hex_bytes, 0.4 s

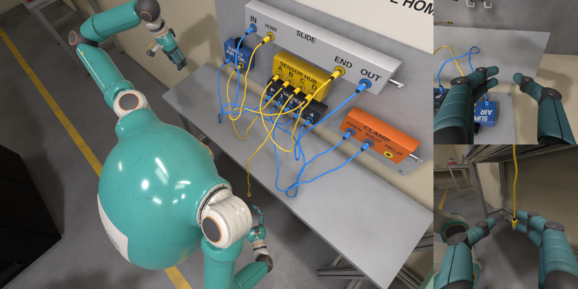R 7 1117 270, -20 14 97, 98 1 20, 34, tips 0 -26 146, 12 25 147, -12 25 146. L -239 615 732, 10 99 9, -69 0 73, 25, tips 0 22 145, 12 -20 146, -12 -21 146. Base. Camera 1675, -11 86 49, 99 13 0

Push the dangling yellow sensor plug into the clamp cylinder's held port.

65E813841800800800BB680080080080080080080080080080380180E800800800CD8800800800800800800800800800800800800
